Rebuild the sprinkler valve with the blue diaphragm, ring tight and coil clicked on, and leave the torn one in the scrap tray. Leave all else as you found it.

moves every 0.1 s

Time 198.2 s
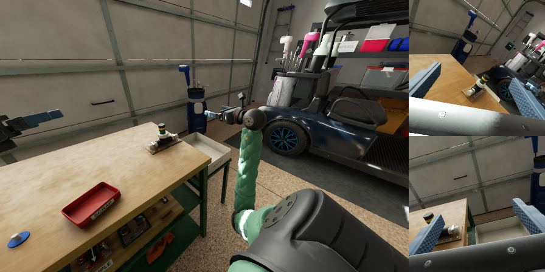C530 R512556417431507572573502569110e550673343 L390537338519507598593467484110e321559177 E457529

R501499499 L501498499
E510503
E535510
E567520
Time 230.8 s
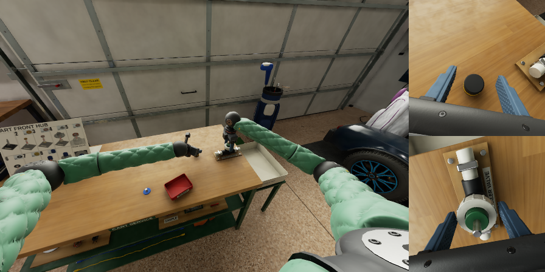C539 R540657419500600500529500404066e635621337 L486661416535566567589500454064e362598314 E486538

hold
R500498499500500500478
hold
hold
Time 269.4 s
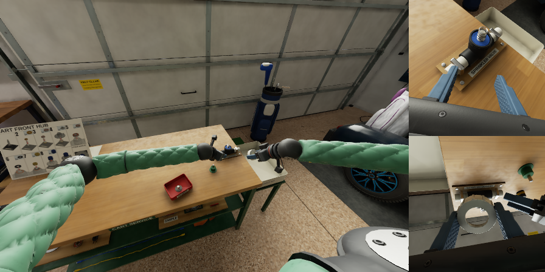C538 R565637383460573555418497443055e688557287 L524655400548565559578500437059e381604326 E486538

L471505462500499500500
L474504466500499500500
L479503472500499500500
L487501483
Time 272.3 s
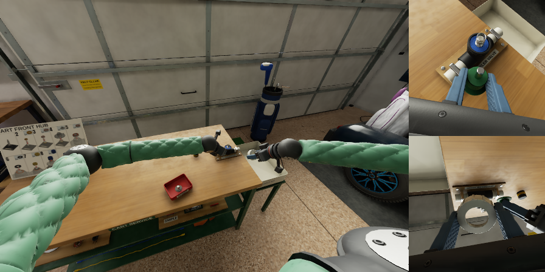C539 R565637383460573555418497443055e687557287 L529650406543575551577500436030e386596332 E486538

L526472534495501505500
L526478532495501505500
L522488527497501503500
L515499519
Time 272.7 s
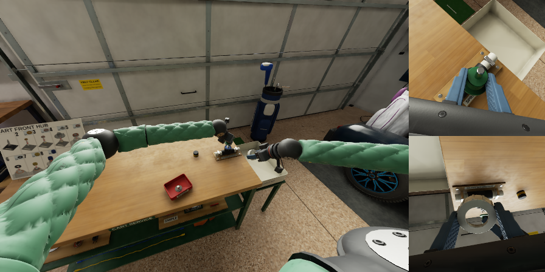C539 R565637383460573555418497443055e687557287 L539644419539580546576500435030e402584341 E486538

L506503509500500500500
hold
hold
hold
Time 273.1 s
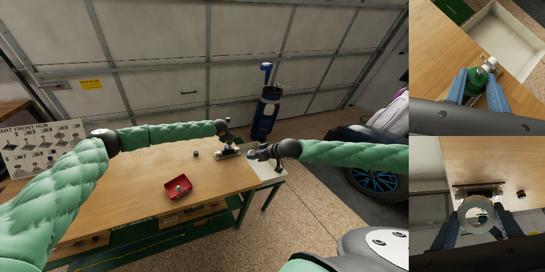C539 R565637383460573555418497443055e687557287 L540645421539580546576500435030e405584342 E486538

L499505498
L499510498
L497508497501500499500
L496503496503500498500
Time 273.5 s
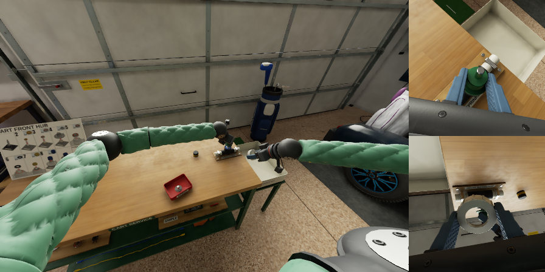C539 R565637383460573555418497443055e687557287 L539648420540579546576500435030e404586341 E486538

L496503496507500494500
L498505496511500490500
L498509497510500490500
L499510498507500493500
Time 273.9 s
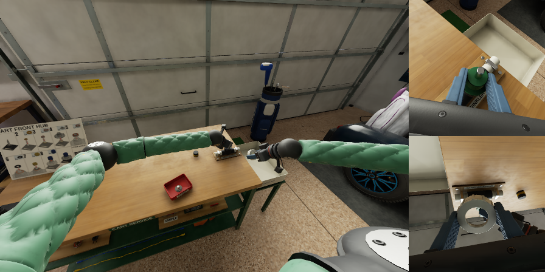C538 R565637383460573555418497443055e687557287 L539652420548568556576500435030e399596337 E486538

L500506499504500497500
L500502499
hold
hold
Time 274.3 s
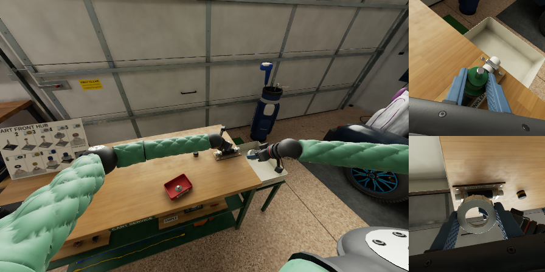C538 R565637383460573555418497443055e687557287 L539653420549566557576500435030e398599335 E486538

L499499499500500500516
hold
hold
hold
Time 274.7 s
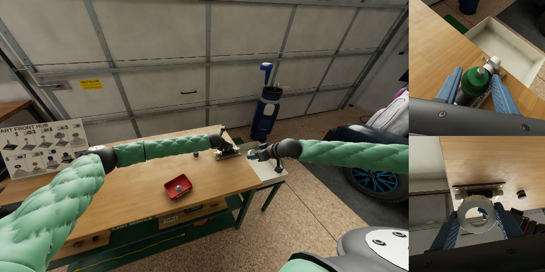C539 R565637383460573555418497443055e687557287 L539653420549566557576500435046e398599335 E486538

R498498501499500500500 L499496498500500500518
R492495511496500497500 L498483498
R483492522492498493500 L494469499e498487504
R476490530488497490500 L481463499500499500500e486482501
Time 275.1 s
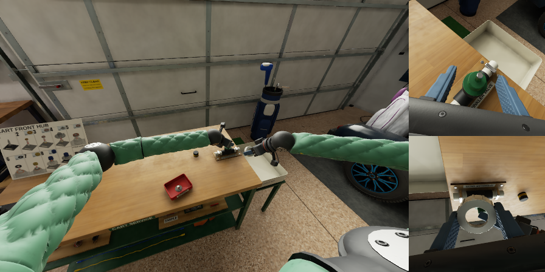C538 R562636388462578550418498442055e685562294 L538647420549566557576500435064e396596336 E486538

R474489534486497488500 L468469497500498500500
R473488534486497488500e464534563 L457484497500495500500
R473489533486496488500 L451501497500493500500
R476492531486496488500 L449515496500492500500
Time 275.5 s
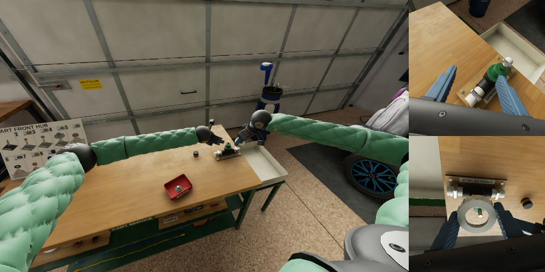C539 R550632404476593528422499438055e671576318 L519642418544566561581500441064e383593330 E486538

R480497527486497488500 L452521496500493500500
R483504524487497488500 L454524496500494500500
R484512521489497489500 L455526497500495500500e476520478
R485527519493498493500 L455526497500495500500e477519478
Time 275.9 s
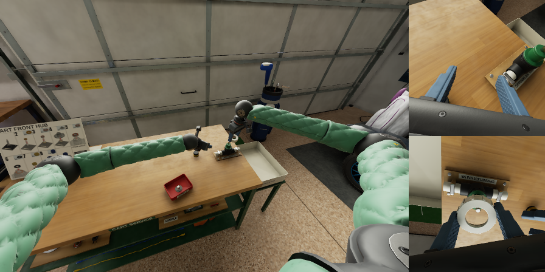C539 R543635414491599510425500434055e655583337 L500652417539566564586500448064e371599321 E486538

R487538516 L455526496500494500500
R492539510 L462520497501495500500
R497530504 L473514497500497500500
R500517500 L484507498500498500500
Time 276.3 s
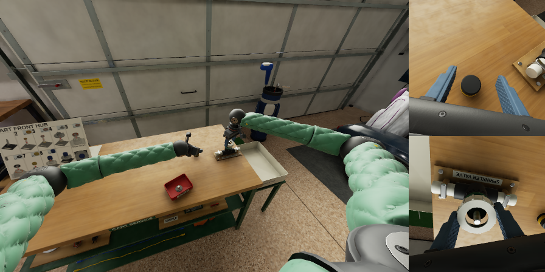C539 R540651418492599509425500434055e649590341 L486660416535566567589500454064e363604312 E486538

R500504499
hold
hold
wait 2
R499497499
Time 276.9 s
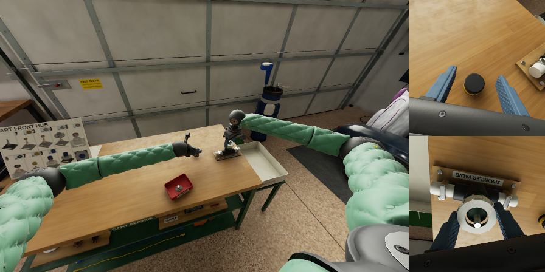C539 R540651418492599509425500434055e648590341 L485661416535566567589500454064e362604311 E486538

hold
hold
hold
R500501499
R500504499
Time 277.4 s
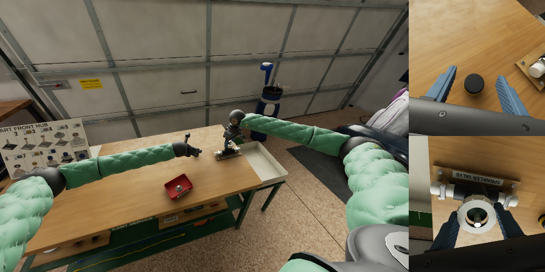C539 R540651418492599509425500434055e648590341 L486661416535566567589500454064e362604311 E486538

R499503499
R498500500
R498499501
R498499500
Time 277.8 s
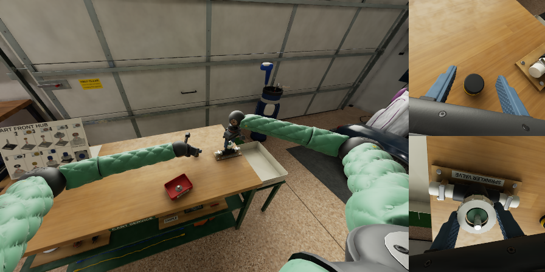C539 R540653419492599509425500434055e648591341 L486661416535566567589500454064e362604311 E486538

R499500499498500498500
R500501499496500496500
R500503498494500495500
R500505498493500494500
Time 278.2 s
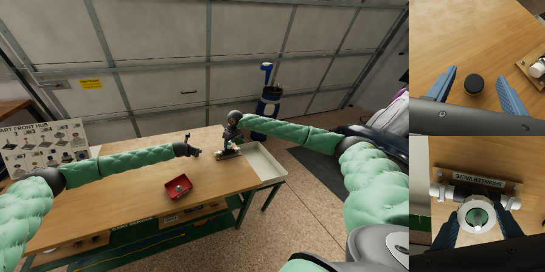C539 R540654419496600504425500434055e645591344 L486661416535566567589500454064e362604311 E486538

R500507498
R499506498499504499500
R499503498500523500500
R500500499500543500500
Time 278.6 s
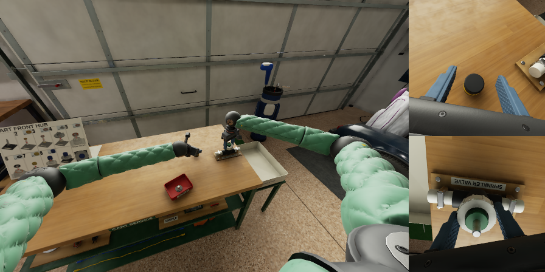C539 R540656419500600500416500445055e643593345 L486661416535566567589500454064e362604311 E486538

R500500499500553499500e494508502
R500500499500557499500
R499500499500557500500
R499500499500556500500
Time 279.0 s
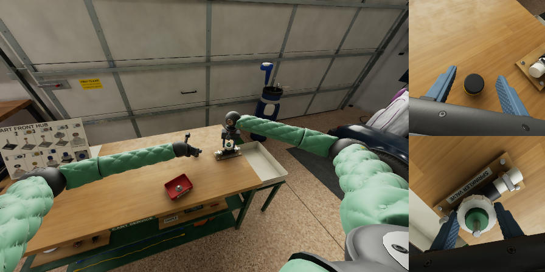C539 R540657419500600500402500521055e643596344 L486661416535566567589500454064e362604311 E486538

R499500499500555499500
R499500499500557499500
R499500499500556500500
R499500499500556500500
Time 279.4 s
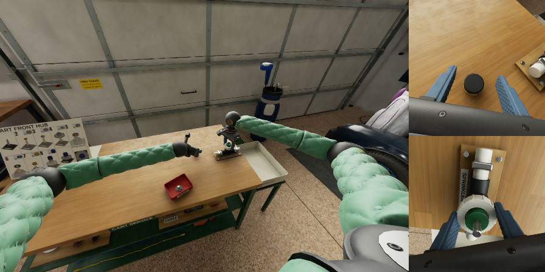C539 R540657419500600500447500585055e642599343 L486661416535566567589500454064e362604312 E486538

R499500499500557500500
R499500499500557500500
R499500499500556500500
R499500499500556500500
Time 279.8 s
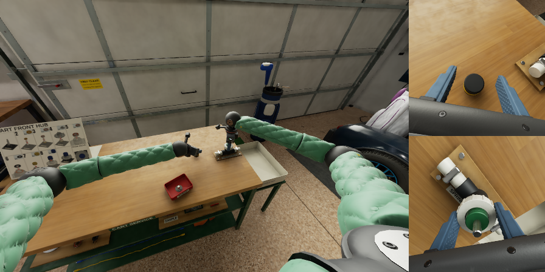C539 R540657419500600500515500599055e641604342 L486661416535566567589500454064e362604312 E486538

R499500499500556500500
R499500499500556500500
R499500499500555500500
R499500499500557500500
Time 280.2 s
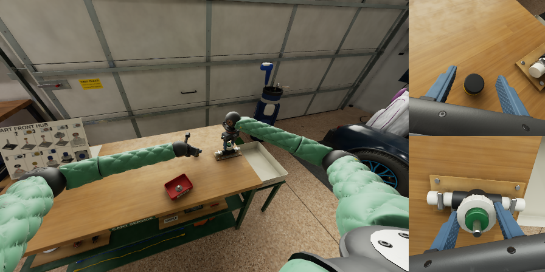C539 R540657419500600500587500549055e640608341 L486661416535566567589500454064e362604312 E486538

R499500500500556500500
R499500500500556500500
R499500500500556500500
R499500500500556500500
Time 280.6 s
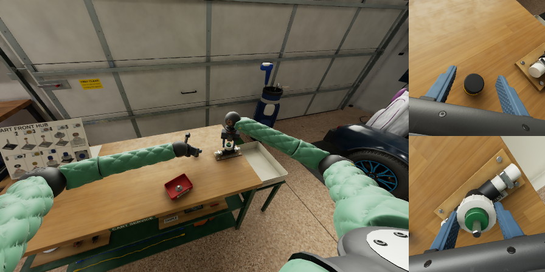C539 R540657419500600500596500471055e638614339 L486661416535566567589500454064e362604312 E486538

R499500500500557500500
R500500500500557500500
R500500500501556500500
R500500499501556500500
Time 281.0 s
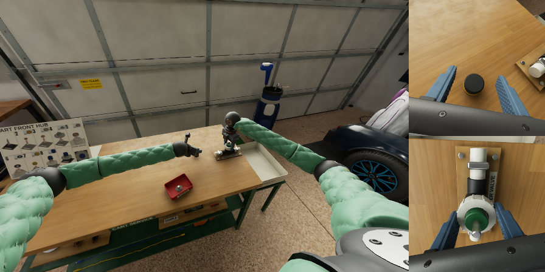C539 R540657419500600500545500410055e635621337 L486661416535566567589500454064e362604312 E486538

R500500499501556500500
R500500499501553500500
R500500499501535500500
hold
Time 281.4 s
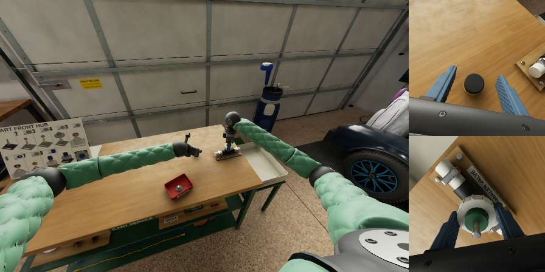C539 R540657419500600500478500402055e631627335 L486661416535566567589500454064e362604311 E486538

R500500499501503500500
hold
hold
R500500499501500500511
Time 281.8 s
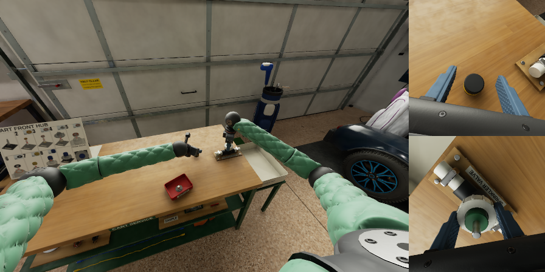C539 R540657419500600500476500403055e631628335 L486661416535566567589500454064e362604312 E486538

hold
hold
hold
R499497499500496500500
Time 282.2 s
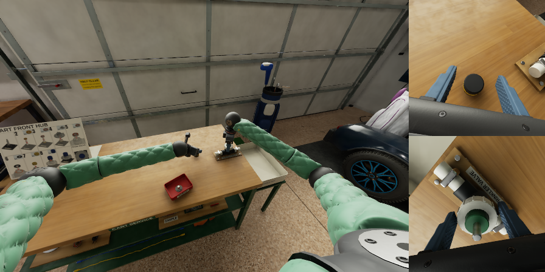C539 R540658419500600500476500403066e631628334 L486661416535566567589500454064e362604311 E486538

R499497499500477500500
R499498499500456500500
R500498499500445500500
R500498499500442500500
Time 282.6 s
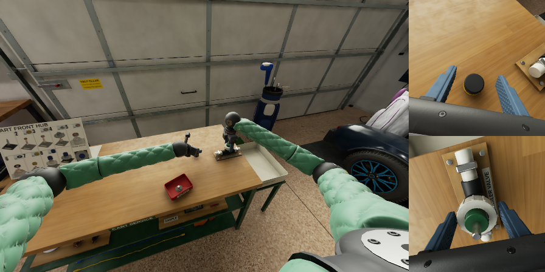C539 R540658419500600500538500407066e634622336 L486661416535566567589500454064e362604311 E486538

R500497499500442500500
R499498499500442500500
R499498499500442501500
R499498499500443501500
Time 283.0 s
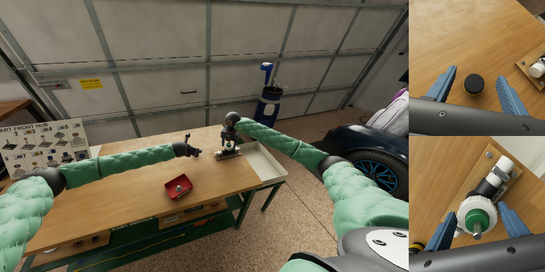C539 R540658419500600500594500466066e637614339 L486661416535566567589500454064e362604311 E486538

R500498498500443500500
R499498498500442500500
R500498499500443500500
R499498499500444501500
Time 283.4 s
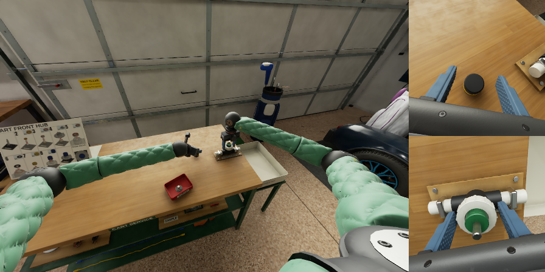C539 R540658419500600500588500547066e640608341 L486661416535566567589500454064e362604311 E486538

R499498499500443501500
R499498499500443500500
R500498499500442500500
R500498499500443500500
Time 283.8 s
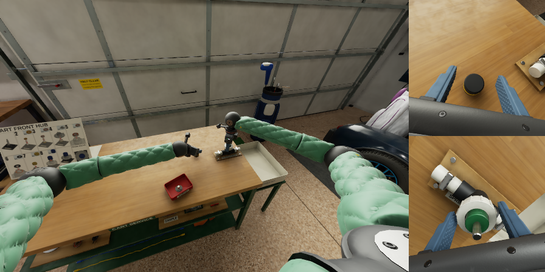C539 R540658419500600500524500597066e641603342 L486661416535566567589500454064e362604311 E486538

R500498499500443500500
R499498499500443500500
R499498499500442500500
R499498498500442501500
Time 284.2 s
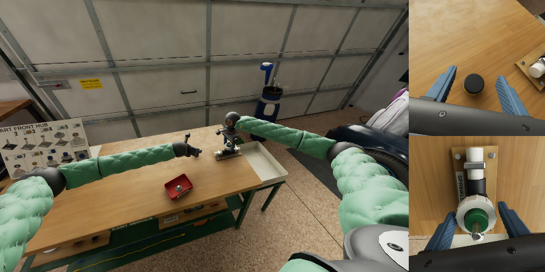C539 R540658419500600500444500583066e642599343 L486661416535566567589500454064e362604311 E486538

R499498498500443501500
R500498499500447500500
R500498499500467500500
R499498499500487500500
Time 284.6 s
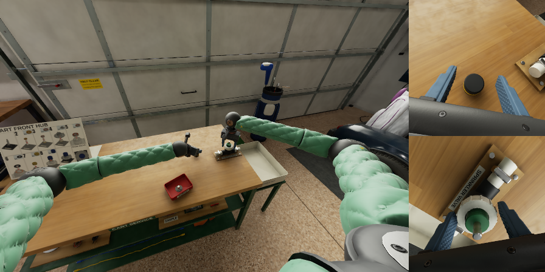C539 R540658419500600500407500535066e643596344 L486661416535566567589500454064e362604311 E486538

hold
R499498499500500500478
hold
hold
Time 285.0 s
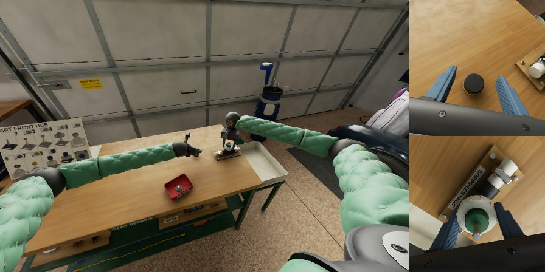C539 R540657419500600500406500535055e643596344 L486661416535566567589500454064e362604311 E486538

hold
R499498499500504500500
R499498499500524500500
R499499499500545500500
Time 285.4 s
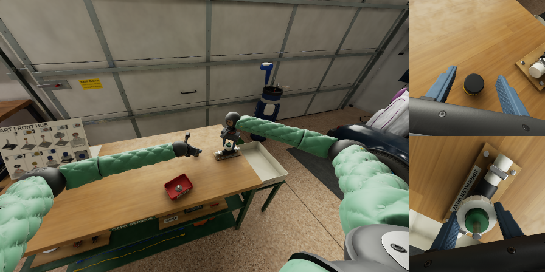C539 R540657419500600500416500555054e642596344 L486661416535566567589500454064e362604311 E486538

R499499499500555500500
R499499499500558499500
R499499499500557499500
R499499499500557499500
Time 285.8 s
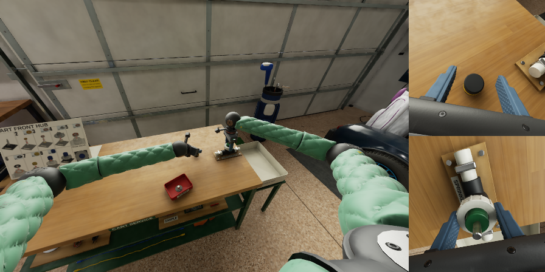C539 R540658419500600500485500599054e642600343 L486661416535566567589500454064e362604311 E486538

R499499499500557500500
R499499499500557500500
R499499499500558500500
R499499499500556500500
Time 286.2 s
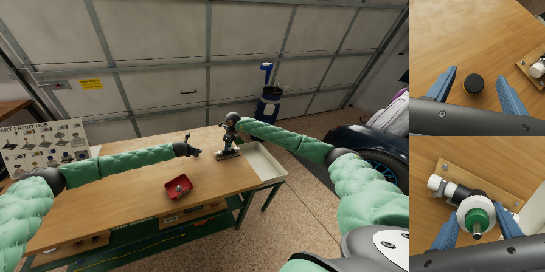C539 R540658419500600500563500578054e641605341 L486661416535566567589500454064e362604311 E486538

R499499499500557500500
R499499499500557500500
R499499499500559500500
R499499500500559500500
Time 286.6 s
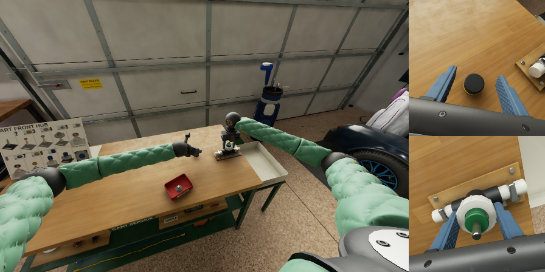C539 R540658418500600500600500505054e639610340 L486661416535566567589500454064e362604311 E486538

R499499500500558500500
R499498500500557500500
R500498500500557500500
R500498500500557500500
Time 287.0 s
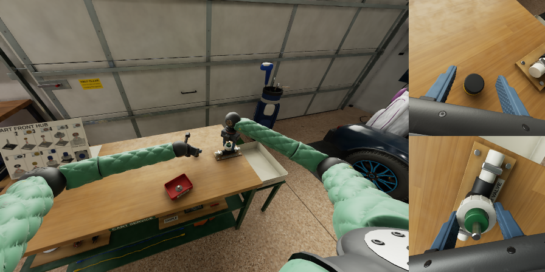C539 R540658419500600500571500430054e637616338 L486661416535566567589500454064e362604311 E486538

R500498499500557500500e485522497
R500498499500557500500
R499498499500557500500
R500498499500554500512
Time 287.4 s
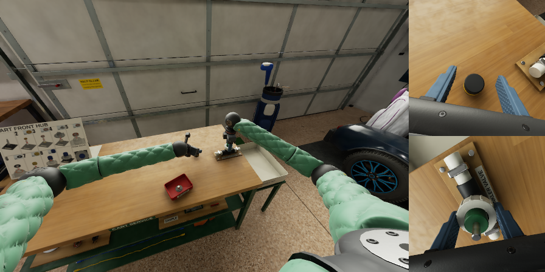C539 R540658418500600500496500400054e633624335 L486661416535566567589500454064e362604311 E486538

R500498499500534500500
R500498499500514500500
hold
R499499499500496500500
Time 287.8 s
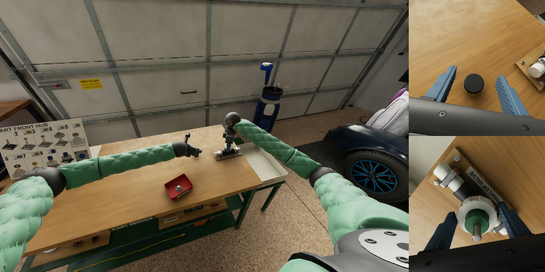C539 R540658419500600500476500403066e631627334 L486661416535566567589500454064e362604311 E486538

R499499499500476500500
R499498499500455500500
R500498499500444500500
R499498498500443500500
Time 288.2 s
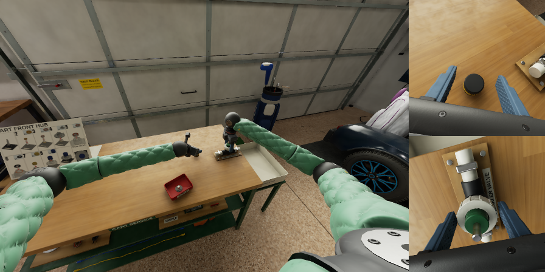C539 R540658419500600500528500404066e634622336 L486661416535566567589500454064e362604311 E486538

R499498499500443500500
R499498499500442500500
R500498499500443501500
R500497499500443501500
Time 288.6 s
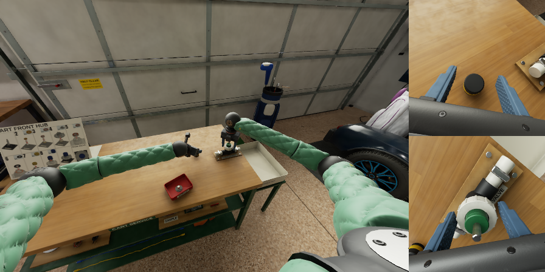C539 R540658419500600500594500466066e638614339 L486661416535566567589500454064e362604311 E486538

R499498499500443500500
R499498498500442500500
R500498499500444500500
R500498499500443500500
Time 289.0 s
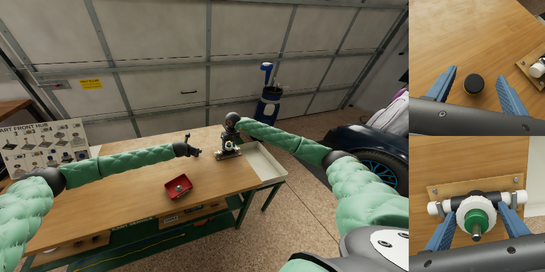C539 R540658419500600500593500538066e640608340 L486661416535566567589500454064e362604311 E486538

R499498499500443500500
R499498499500443501500
R499498499500442501500
R500498498500442500500
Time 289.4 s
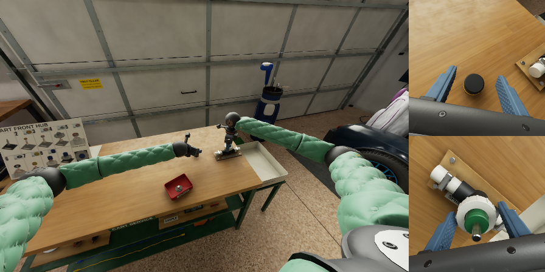C539 R540658419500600500524500597066e641603342 L486661416535566567589500454064e362604311 E486538

R499498498500442500500
R499498499500443500500
R499498499500443500500
R499498499500443500500
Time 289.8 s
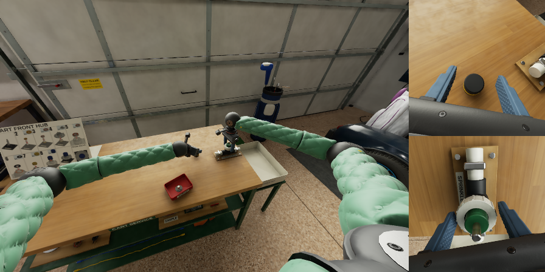C539 R540658419500600500444500583066e642599343 L486661416535566567589500454064e362604311 E486538

R500498498500443500500
R500498499500447500500
R500498499500466500500
R499498499500488500500
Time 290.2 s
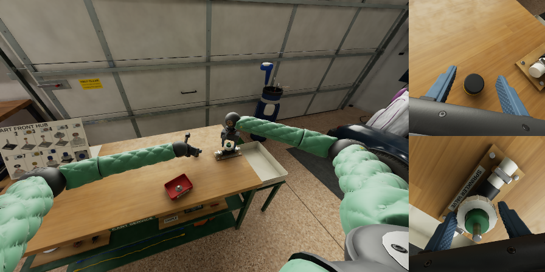C539 R540658419500600500407500536066e642596344 L486661416535566567589500454064e362604311 E486538

R499498499500498500500
hold
hold
R500498499500500500478
hold
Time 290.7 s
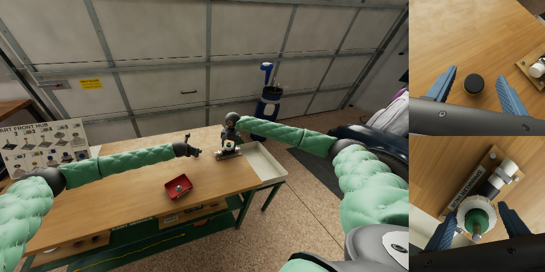C539 R540658419500600500406500535066e642596344 L486661416535566567589500454064e362604311 E486538

hold
hold
R499498498500504500500 L499500499500500500486
R499498498500524500500 L499509499
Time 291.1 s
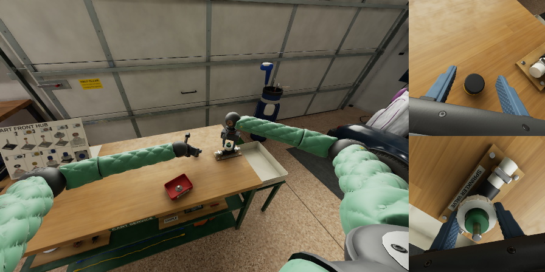C539 R540658419500600500408500540055e642596344 L485661416535566567589500454064e362604311 E486538

R499498499500545500500 L500519498
R499498499500555500500 L500522498
R499498499500557500500 L500518498
R499498499500558500500 L499513499
